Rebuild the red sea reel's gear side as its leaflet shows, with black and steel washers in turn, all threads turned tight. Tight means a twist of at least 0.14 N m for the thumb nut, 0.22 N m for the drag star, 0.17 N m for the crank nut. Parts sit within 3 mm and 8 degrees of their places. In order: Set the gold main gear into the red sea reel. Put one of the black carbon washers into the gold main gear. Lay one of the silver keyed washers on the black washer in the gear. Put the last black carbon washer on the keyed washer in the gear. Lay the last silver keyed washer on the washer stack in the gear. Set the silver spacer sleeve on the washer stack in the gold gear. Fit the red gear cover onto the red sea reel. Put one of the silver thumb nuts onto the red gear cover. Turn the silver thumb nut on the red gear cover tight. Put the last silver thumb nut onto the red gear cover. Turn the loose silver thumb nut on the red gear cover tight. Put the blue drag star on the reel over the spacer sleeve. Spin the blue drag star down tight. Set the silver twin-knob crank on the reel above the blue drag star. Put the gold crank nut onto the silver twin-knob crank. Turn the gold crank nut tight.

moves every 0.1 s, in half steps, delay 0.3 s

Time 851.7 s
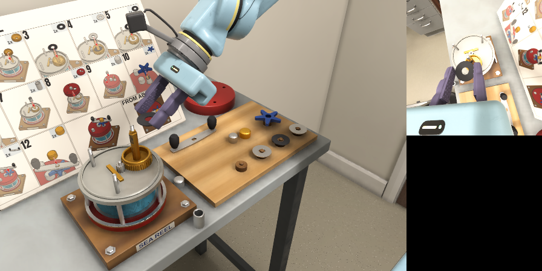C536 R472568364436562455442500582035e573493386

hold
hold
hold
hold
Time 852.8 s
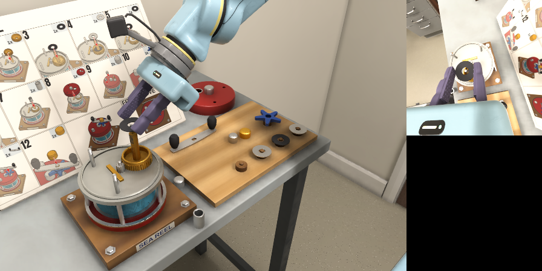C536 R470571363436562455443500582035e571495388

R500508500
R500506500
R500504500
hold
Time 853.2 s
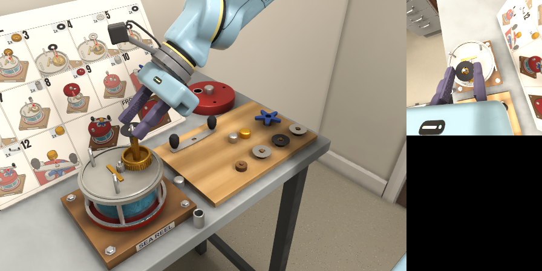C536 R469573363436562455443500582035e570497389

R500502500
R500504500
R500508500
R500510500
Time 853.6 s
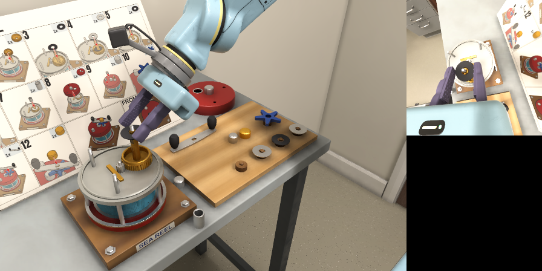C536 R469574363436562455443500582035e570497389

R500512500
R500512500
R500512500
R500512500
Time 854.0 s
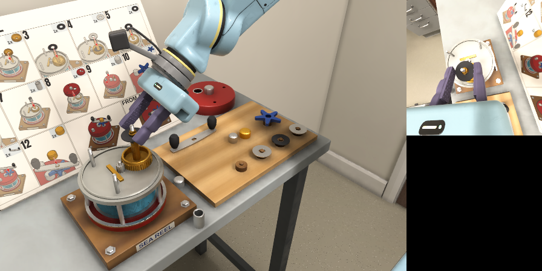C536 R469576363436562455443499582035e569499390

R500512500
R500512500
R500512500
R500512500
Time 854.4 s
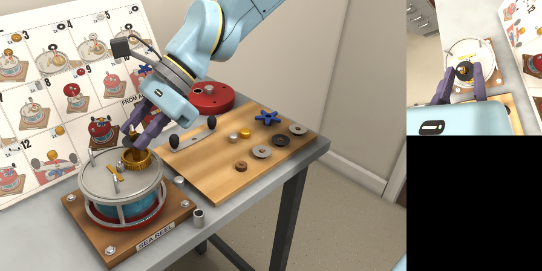C536 R469578363436562455443499582035e569501392

R500510500
R500510500
R500510500
hold
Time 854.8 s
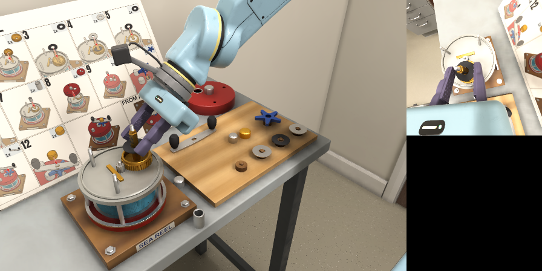C536 R469581363436562455442500582035e568502393

R500502500
hold
hold
R500500500500500500510
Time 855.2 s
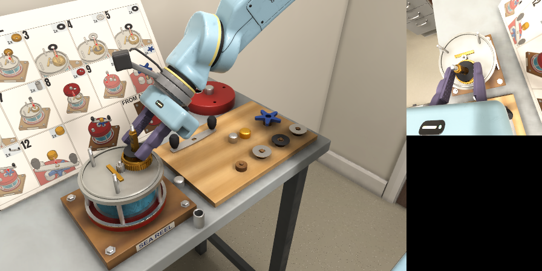C536 R469582363436562455443500582035e568503394

R500500500500500500509
hold
hold
R500498502
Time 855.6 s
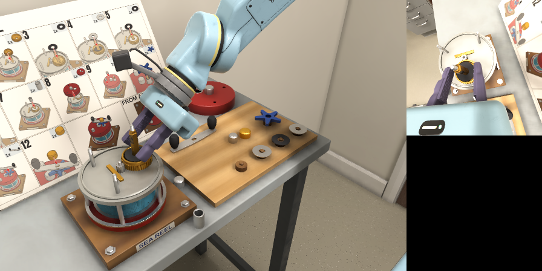C536 R469583363436562455443500582044e568503394

R498490502
R503484506
R515482508
R533488517500502500504
R561502529
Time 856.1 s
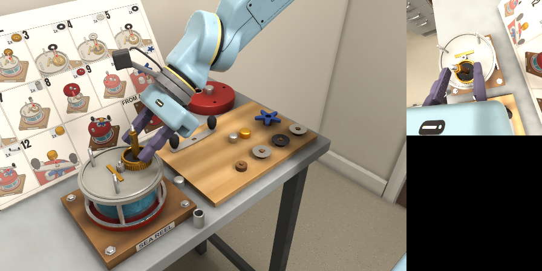C536 R469581364436562455442500582044e568502393

R583518540500504500500
R592526545500504500500
R593528543500504500500e587518544
R598530546500504500500
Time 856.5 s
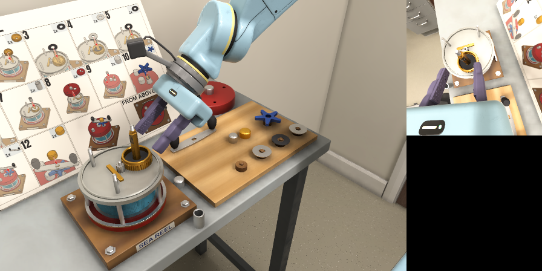C536 R479580368435562456444499583048e580500397

R598528548500504500500
R594528545500504500500
R591528543
R585530540500502500500
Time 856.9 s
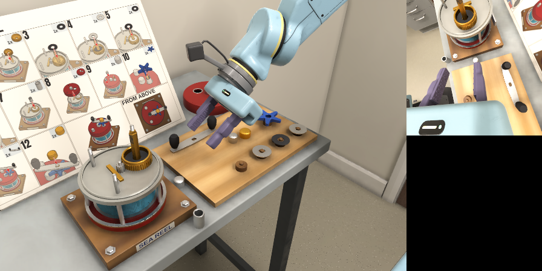C536 R500586378433562458446499584048e599504405

R570532532500502500500
R546530521
R522526509500502498500
R507514503
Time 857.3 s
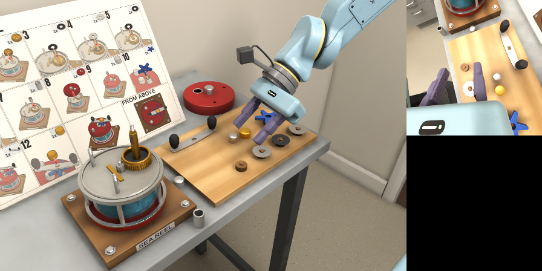C536 R519592387432562460448499586048e616508408

hold
hold
R498510500
R498522500
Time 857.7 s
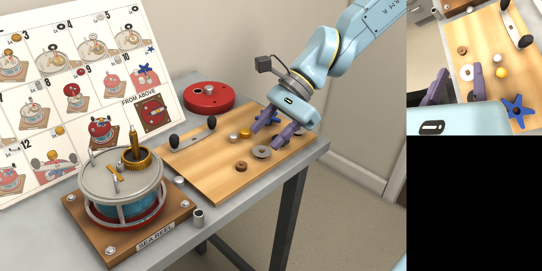C536 R523597389432562461449499586048e618510410

R500530500
R500532498
R502526498
R502514498
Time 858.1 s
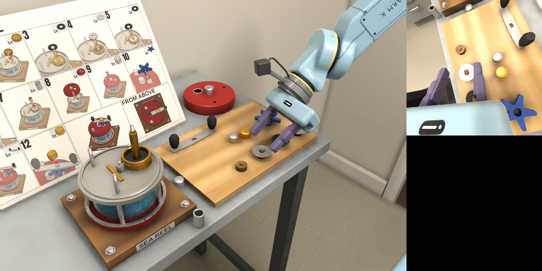C536 R523600389432562461449499586048e617513412

hold
hold
R500500500500500500460
R500500500500500500460
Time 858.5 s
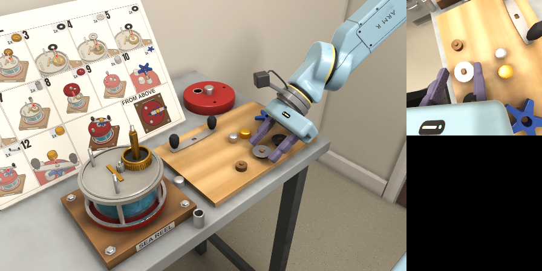C536 R523604389432562461449499586048e617517414

R500500500500500500460
R502500500500500500460
R500500500500500500490
R500500500500500500490
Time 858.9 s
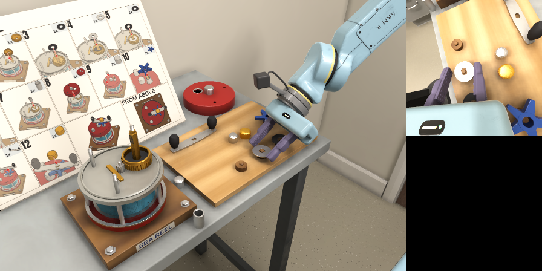C536 R523604389432562461449499586035e617517414

R500500500500500500490
hold
hold
hold
hold
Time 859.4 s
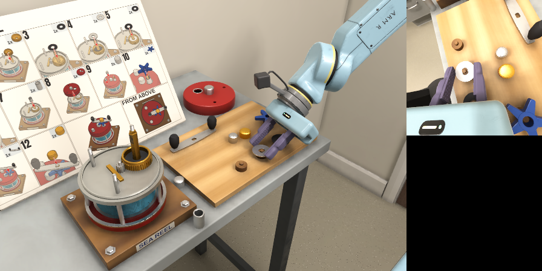C536 R523604389432562461449499586035e617517414

R498486498
R493470497
R472460486
R448458475
R426452467
R420448464
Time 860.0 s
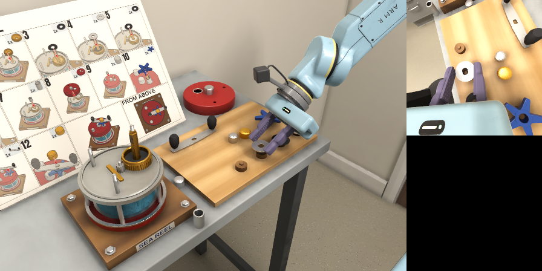C536 R521599388432562461449499586035e615512411

R415446460
R415444458
R415446460
R415446460e433468457
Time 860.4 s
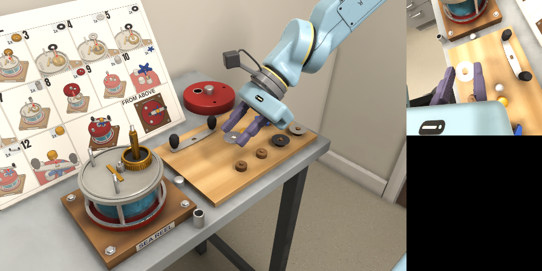C536 R504588380432562461449499586035e601504406

R415446462e434470453
R417446462
R419450462
R428462466
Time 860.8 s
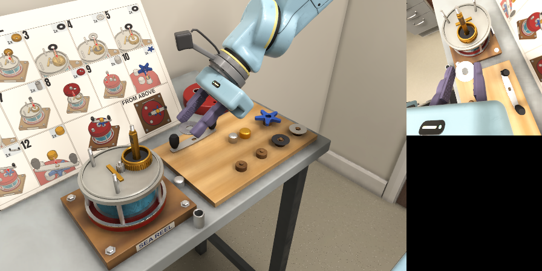C536 R486577371432562461449499586035e586496396

R448482475
R470504486
R489508496500500500500
hold
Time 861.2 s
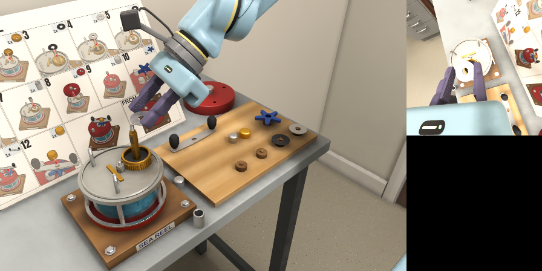C536 R471569364433562461449499586035e573492386

hold
hold
hold
hold
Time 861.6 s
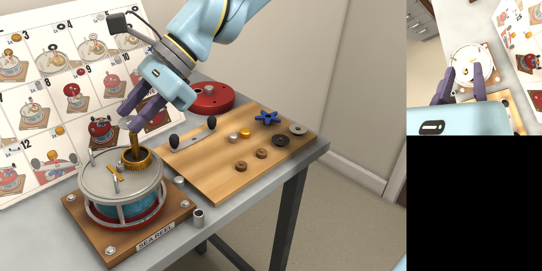C536 R469570363432562461449499586035e572493386

R502502502500502500500
R502506502
R500510502
R500512500
R500510500
R500510500
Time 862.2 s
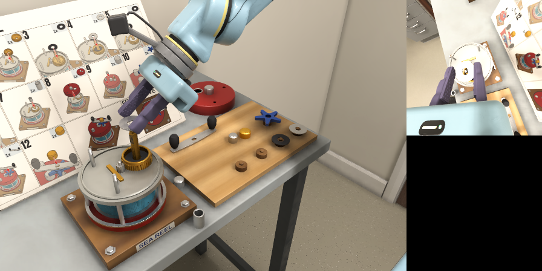C536 R470571364432562461450499587035e572494387

R500510500
R500508500
R500504500
R500504500
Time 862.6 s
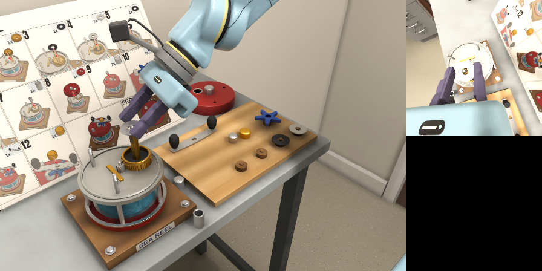C536 R470573364432562461450499587035e571495388

R500504500
R500504500
R500504500
R500508500
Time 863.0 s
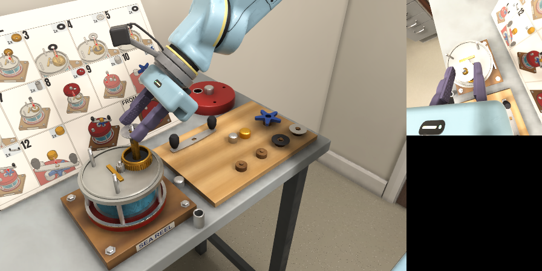C536 R469574364432562461450499587035e571496389

R500510500
R500512500
R500512502
R500512502
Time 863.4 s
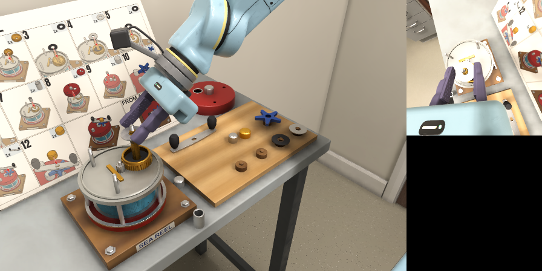C536 R469575363432562461450499587035e571497390

R500512500
R500496500
hold
hold
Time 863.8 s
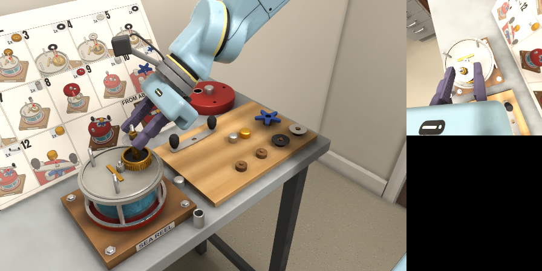C536 R469578363432562461450500587035e570499391

hold
hold
hold
hold
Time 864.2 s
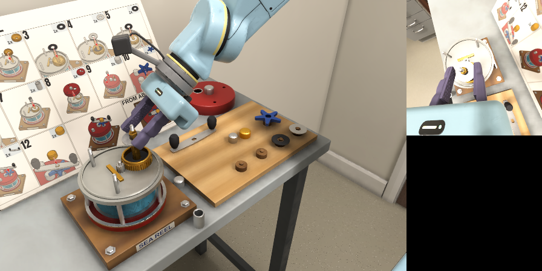C536 R469577363432562461450499587035e570498391

R500502502
R500504502
R500506502
R500508502
R500510502
R500510502
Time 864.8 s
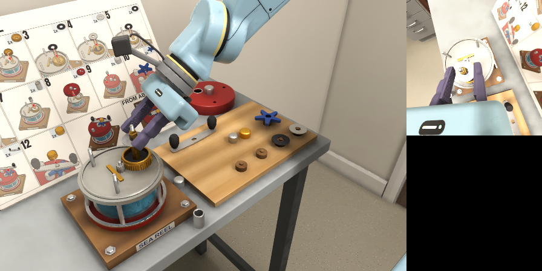C536 R469577363432562461450500587035e570499391

R500512502
R500512502
R500510502
R500510502
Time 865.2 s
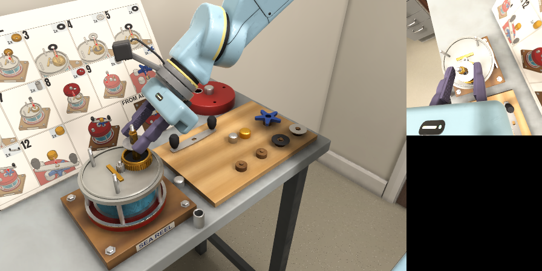C536 R469579363432562461450499587035e570501393

R500510502
R500508502
R500506502
hold
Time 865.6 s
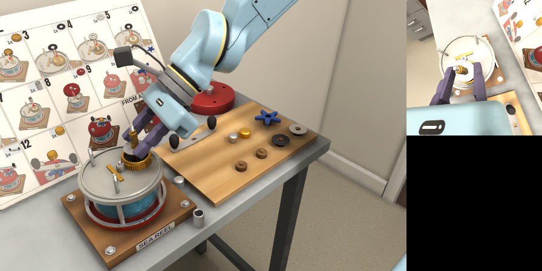C536 R469582363432562461450500587035e569503394

hold
R500500502500500500510
R500500502500500500509
hold
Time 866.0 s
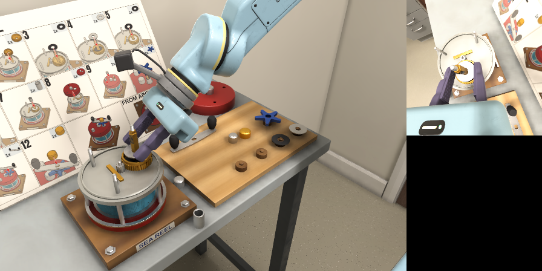C536 R469583363432562461450499587035e569503394

hold
hold
R498494500
R498486502
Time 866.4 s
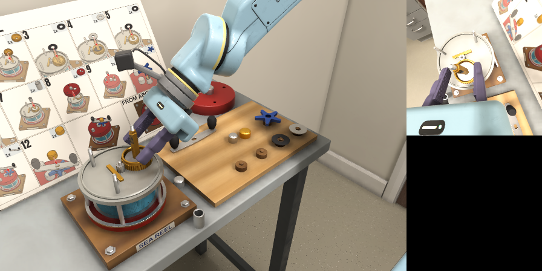C536 R470583364432562461450499587044e569503395

R507480509
R522480515500502500504
R548494525
R574510537500502500500
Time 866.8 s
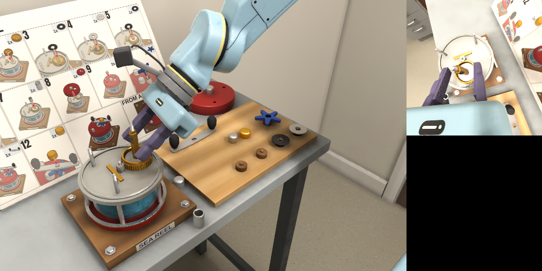C536 R470580365432562461450499587044e570501393

R590520549
R595522551500502500500
R594524549500504500500
R597524550
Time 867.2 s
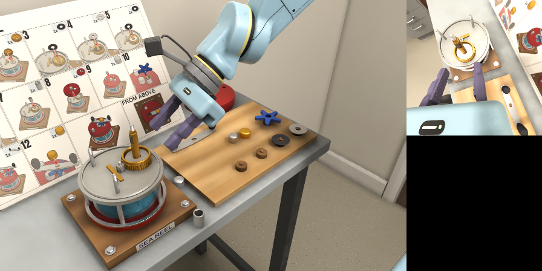C536 R484581372431562462451499587048e584500399

R595524551500502500500
R595524551500504500500
R597524550500504500500e593516512
R595522551
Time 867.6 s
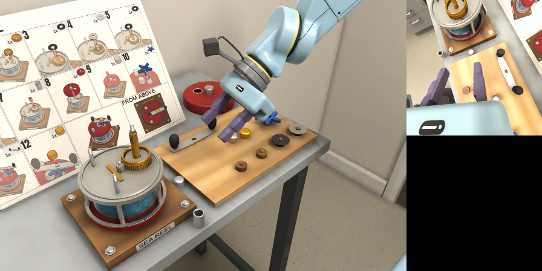C536 R508587385430562464454499589048e603503405

R590526549498502500500
R579528543500504500500
R557530530
R531528516
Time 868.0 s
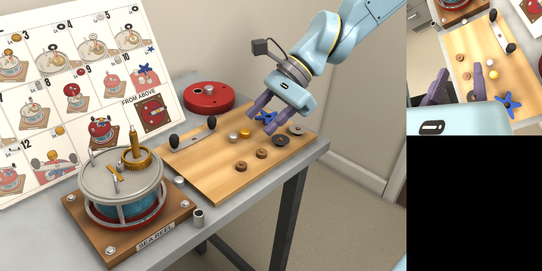C536 R526591394429561465455499590048e623506406

R513520508
R505508503
hold
hold
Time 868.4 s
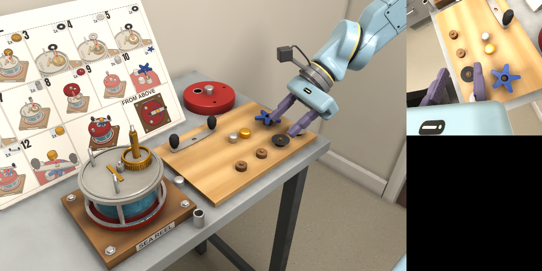C536 R534597399429561466457499590048e629510408

R500510500
R500520500
R498528500
R498532500
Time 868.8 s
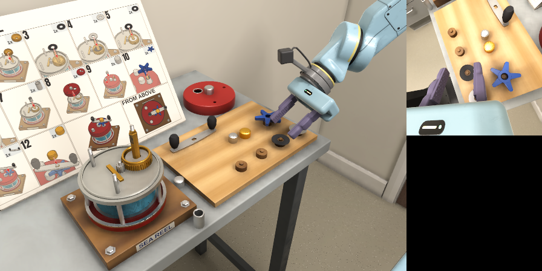C536 R534598398429562467457499590048e629510408

R500524498
R501512496
R501504496
hold
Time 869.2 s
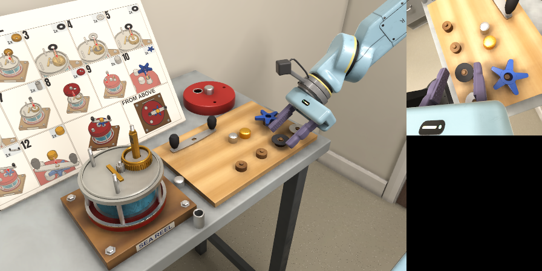C536 R534604399429562467457499590048e629516411

hold
R500500500500500500460
R500500500500500500460
R500500500500500500460
R500500500500500500462
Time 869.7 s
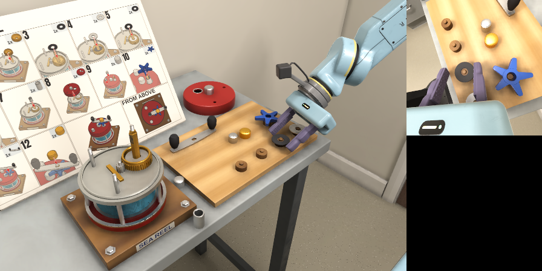C536 R534604398429562467457499590047e629516412

hold
hold
hold
hold
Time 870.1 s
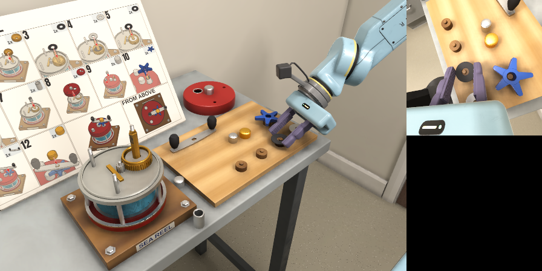C536 R534604398429562467457499590034e629516412

R500486500
R495472497
R473464484500498500500
R447462472500496500500
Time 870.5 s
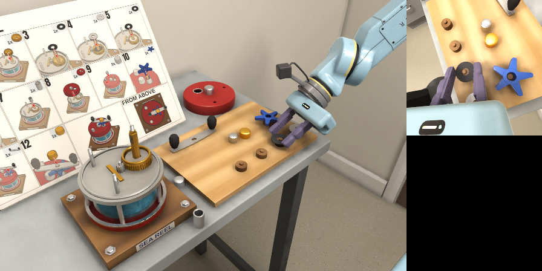C536 R534603398429562467457499590034e629515411

R425458461500494500500
R416454454500494500500
R412454453500494500500
R412454453500494500500
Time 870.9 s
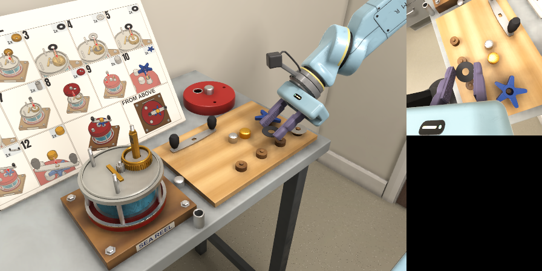C536 R524595392430562465454499589034e620509409

R412454453500494500500
R412454453500494500500
R414454454500494500500e427476469
R414454454500494500500e428478466
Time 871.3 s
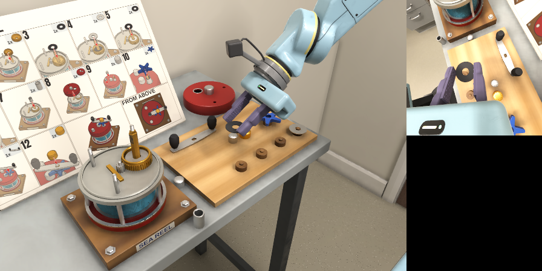C536 R505585382432562461450499587034e603501403

R414454454500494502500e427478458
R412456453500494502500e424478453
R417460456500494500500e428484454
R425466461500494500500
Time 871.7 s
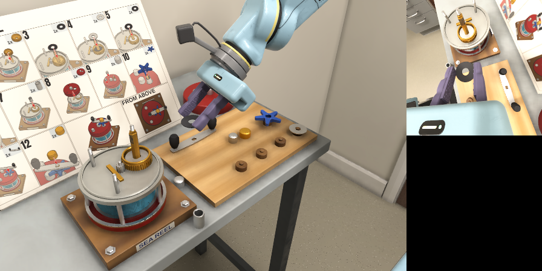C536 R486575372434562458446499584034e586496395

R447486472
R469506482
hold
R498504498
